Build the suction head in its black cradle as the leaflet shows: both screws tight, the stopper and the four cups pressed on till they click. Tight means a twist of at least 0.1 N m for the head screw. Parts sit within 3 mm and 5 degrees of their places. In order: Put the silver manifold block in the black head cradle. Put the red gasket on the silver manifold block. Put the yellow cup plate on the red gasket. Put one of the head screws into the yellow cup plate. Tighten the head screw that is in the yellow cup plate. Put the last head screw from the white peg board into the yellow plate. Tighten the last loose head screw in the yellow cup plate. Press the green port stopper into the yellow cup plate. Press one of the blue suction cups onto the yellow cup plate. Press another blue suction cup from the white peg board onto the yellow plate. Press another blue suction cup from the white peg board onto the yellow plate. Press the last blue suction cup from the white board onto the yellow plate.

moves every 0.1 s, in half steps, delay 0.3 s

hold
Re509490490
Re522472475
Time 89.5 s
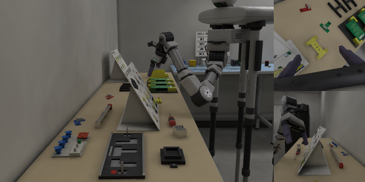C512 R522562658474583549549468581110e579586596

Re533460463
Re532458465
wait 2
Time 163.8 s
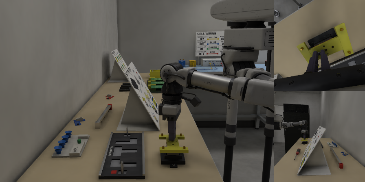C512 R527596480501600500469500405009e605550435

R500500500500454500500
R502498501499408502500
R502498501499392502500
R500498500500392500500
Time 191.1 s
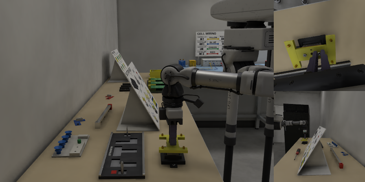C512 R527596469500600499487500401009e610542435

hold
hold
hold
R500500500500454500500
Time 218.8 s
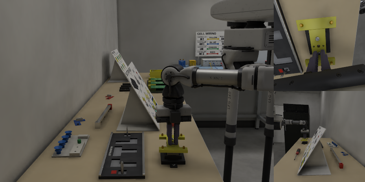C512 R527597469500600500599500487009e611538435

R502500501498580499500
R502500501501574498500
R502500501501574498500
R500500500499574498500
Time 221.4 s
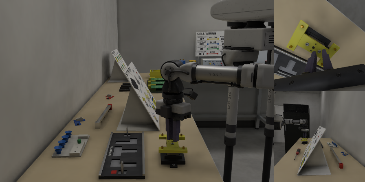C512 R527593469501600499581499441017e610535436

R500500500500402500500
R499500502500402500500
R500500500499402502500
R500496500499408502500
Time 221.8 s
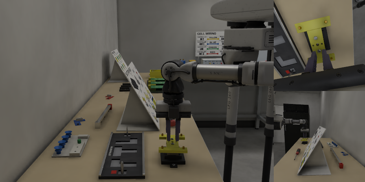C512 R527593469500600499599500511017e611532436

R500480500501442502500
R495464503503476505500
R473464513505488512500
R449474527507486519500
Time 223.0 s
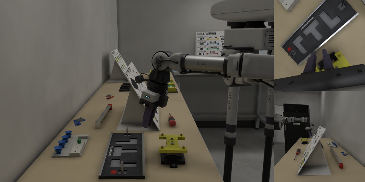C512 R500584483470595508546507589029e596531436

R406490547510478530500
R406490547512478530500
R406490547512478530500
R409490545510478530500
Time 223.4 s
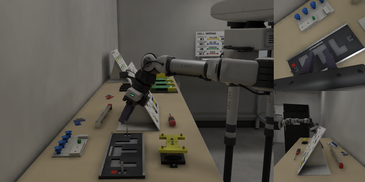C512 R482582492451587508531508595030e586534436

R414490540509480527500
R424492535508482523500
R443494526507486519500
R462496518505490514500
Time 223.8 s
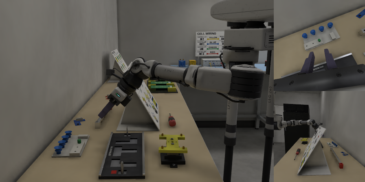C512 R459579503431572505511504599030e566542441

R481496509
hold
R500500500499500502500
hold
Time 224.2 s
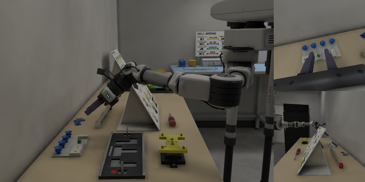C512 R448578508423563501501500600030e558546444

hold
B499499501
B493495508
B483487521
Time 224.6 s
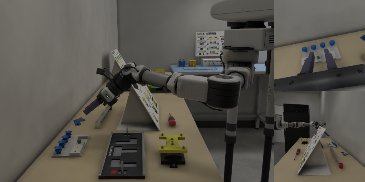C512 R448578508422563501501500600030e558546444

B471477535
B462469545
B457465551
B457465552
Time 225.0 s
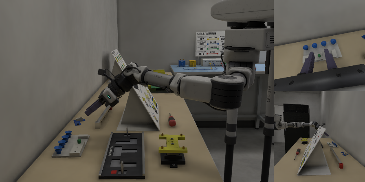C512 R452579504422563498497500600030e569546447

B461468549
B468473540
B478482528
B490492513
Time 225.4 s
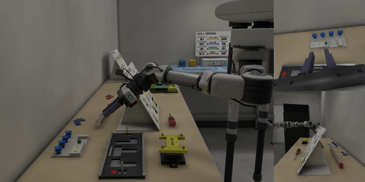C512 R472578496423563486482500598030e595546456

hold
hold
hold
hold
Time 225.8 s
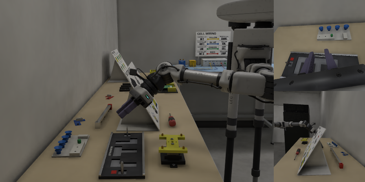C512 R480578493424563480475500597030e604546460

hold
hold
R482508503
R464514509
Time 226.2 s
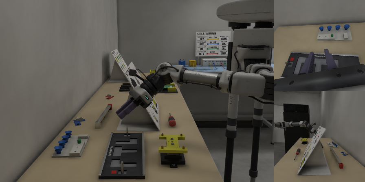C512 R480578492425563481475500597030e604546460

R444524514
R431528516
R419532521
R413536522
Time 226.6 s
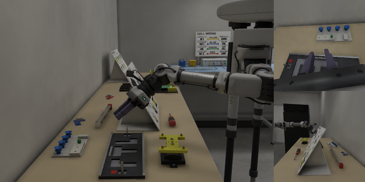C512 R475580494425563481475500597030e597548462

R411538523
R413536522500500500500e424510543
R422536518
R436534515
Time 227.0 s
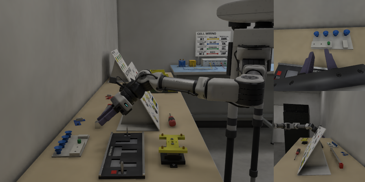C512 R457588498425563481475500597030e580553469

R459534512
R480530505
R491518502
hold
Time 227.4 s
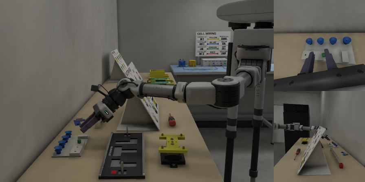C512 R441596502425563481475500597030e568555477

hold
hold
R501500498
hold
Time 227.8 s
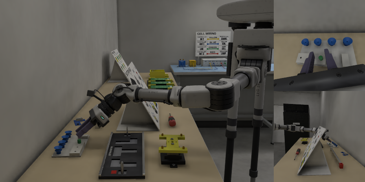C512 R439599502425563481475500597030e567557478

R501500498
hold
R499500498
hold
R500500500
R501502502500500500494
R500512500
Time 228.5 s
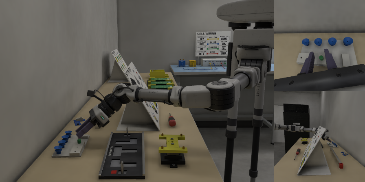C512 R439599502425563481475500597030e567557478

R500522500
R499526502500502500504
R499524502500502500515
R500514500
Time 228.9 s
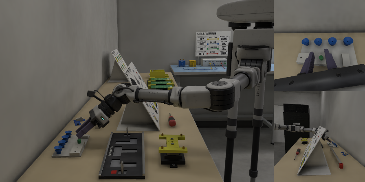C512 R439601502425563480475500597030e567558478

R502504501500500500496
hold
R500500500500500500461
hold
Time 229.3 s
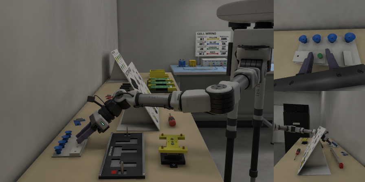C512 R439605502425563481476500597039e567560478

hold
hold
hold
hold
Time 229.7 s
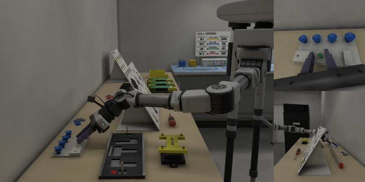C512 R439605502425563481476500597015e567560478

R500490500
R500470500
R502446499
R502426499
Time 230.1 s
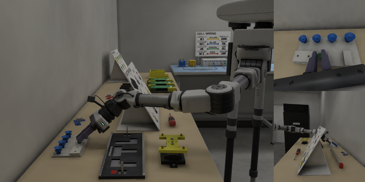C512 R439605502425563481476500597012e567560478

R523428492501502498500e520456481
R559448481500504500500e555468459
R587470472500504500500e579482447
R598490469502504501500e589494448
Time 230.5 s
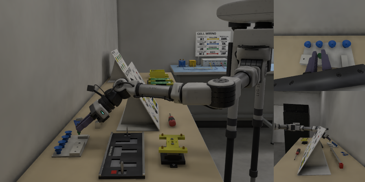C512 R442590501425563482476500597012e569552476

R598500467
R598500467501504498500
R600502468
R600504468500504500500
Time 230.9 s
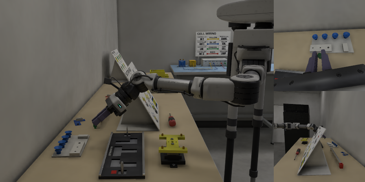C512 R462586495424563484479500598012e588550465

R600504468500504500500
R601502466e612490485
R601502466501504498500e616488493
R600502468e616490501
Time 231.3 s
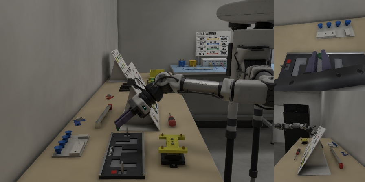C512 R481586489423563485481500598012e605551460

R600502468500504500500
R600502468500504500500
R593504470
R580506474501504498500
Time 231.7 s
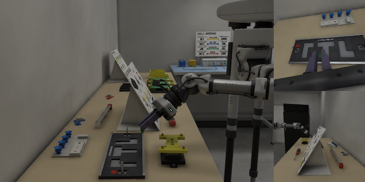C512 R503586482423563487483500599012e630550458

R562512480e574486525
R541520486
R521518493
R507510498
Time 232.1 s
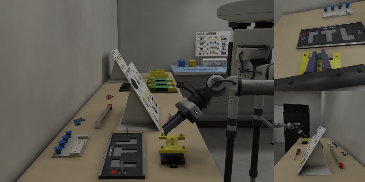C512 R523587475423563489486500599012e657547465

hold
hold
hold
R499502498
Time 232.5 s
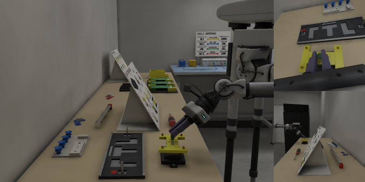C512 R526590475423563489486500599012e660548466

R499504498
R499508498
R499510498
R500510500
R500508500
R500508500
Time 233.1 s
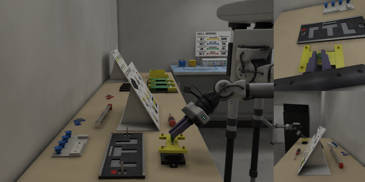C512 R525591474423563489486500599012e660549466

R500510500
R500510500
R500512500
R500512500
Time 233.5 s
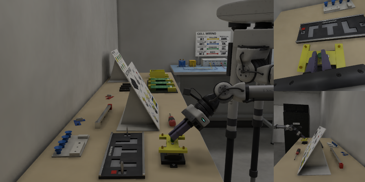C512 R525593474423563489486500599012e660551466

R500500500501500498500
hold
hold
hold
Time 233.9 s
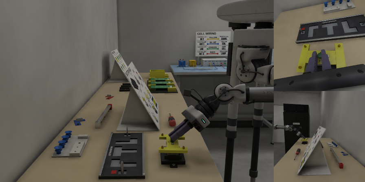C512 R525593474423562489486500599012e660552466

hold
hold
R501502498500500500514
R501502498500500500512
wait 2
R500494500
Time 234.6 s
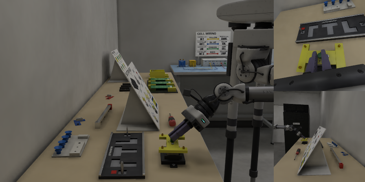C512 R525593474423563490486500599012e660552466

R499476502
R498462501
R489462501
R474472503
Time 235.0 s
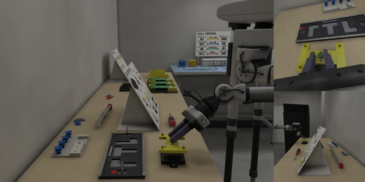C512 R525593474423563489486500599024e660550466

R445484505500498500500
R419492509500496500500e411500469
R406498511500496500500
R399500511499496502517
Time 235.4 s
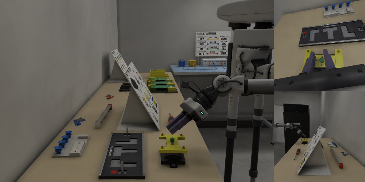C512 R523586474423563489486500599024e657547465

R397500511499494502500
R397500511499494502500
R397498513499496502500e392502501
R397498513499496502500e394500508
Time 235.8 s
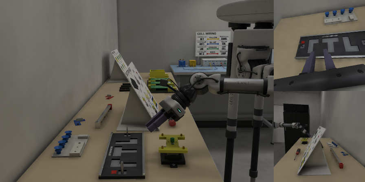C512 R500585477423563487483500599024e629549458

R397498511499494502500e399502513
R397500511e401506520
R397498511499496502500e399502528
R399498511499494502500e406498532
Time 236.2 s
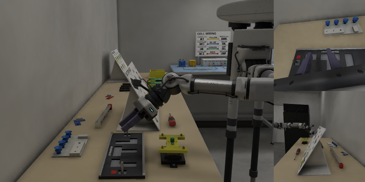C512 R478585479424563484480500598041e606549460

R399500511499494502500
R397500511499496502500
R397500511499496502500
R400502510499496502500
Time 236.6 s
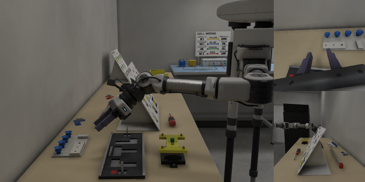C512 R456585482424562482476500597041e584549467

R404512509499496502500
R419526509499494502500
R451548505
R480562499498496501500
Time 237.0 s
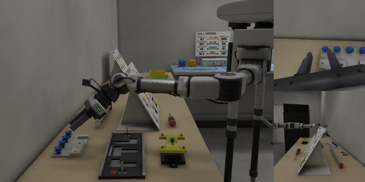C512 R433585484424562479473499596041e564550479

R495556496
R501538498499498502500
R502520501
hold
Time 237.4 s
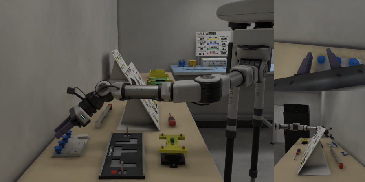C512 R424596485425561477470500595041e558555486

hold
hold
hold
hold
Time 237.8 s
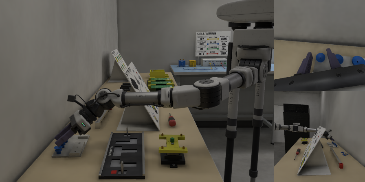C512 R424600485424561476470500595041e558557486

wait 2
R500516500500500500503
R500530500
R500534500
R500528500500500500495
R500516500
hold
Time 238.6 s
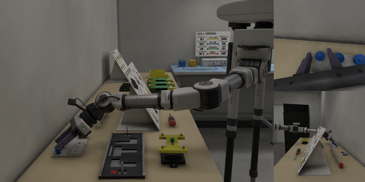C512 R424604485424561476470500595044e558560486

hold
R500500500500500500461
hold
hold
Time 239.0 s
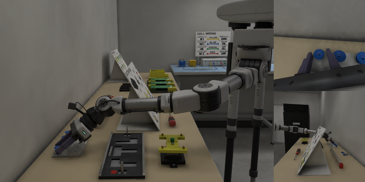C512 R424607485424561476470500595039e558561487

hold
R500498500
R500480500
R500458500
R500434500
R504418499500498500500e505454489
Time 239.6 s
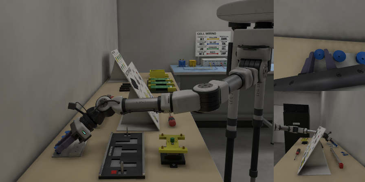C512 R424606485424561476470500595027e558560487

R527418493e525452472
R552430485500496500500e543462456
R577456478e564478443
R592484474500496500500e582492438
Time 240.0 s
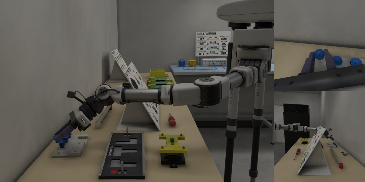C512 R425591485424561475469500595027e560551483

R601498472e592498438
R603502473501498498500e592502447
R604504471501496498500e596500452
R604502471
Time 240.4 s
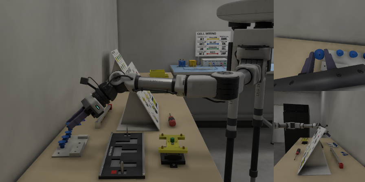C512 R443583480425560473466500594027e577548470

R604504471501496498500
R604500471
R603502473500498500500
R603502473500496500500e602502485
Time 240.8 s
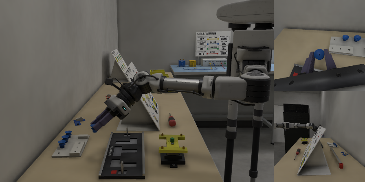C512 R465583474426560472464500593027e598549461

R603504473e604498492
R603504473501498498500e609498497
R601504472500496500500e605498504
R595506472
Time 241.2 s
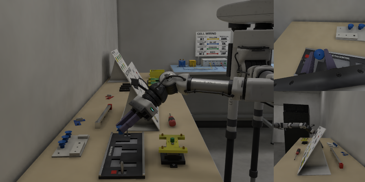C512 R488583468426560470462500592027e620549458

R581512477500498500500
R563520484501498498500
R536528491
R516532494500498500500
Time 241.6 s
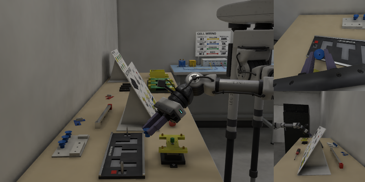C512 R509584462427560468460500592027e642550460

R505520497
R502506499
hold
hold
